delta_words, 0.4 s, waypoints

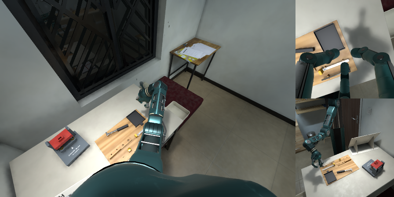R -25 681 531, -11 97 22, 98 14 -12, 27, tips 0 -21 152, 20 11 152, -18 11 152. Base. Head -26 50. Camera 896, 0 77 64, 100 0 0

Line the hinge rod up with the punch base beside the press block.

R right 35 down 80 near 122 tipaway 13 ccw 17 tipleft 9 close 4t500501500i498499500m500500500 B500500500
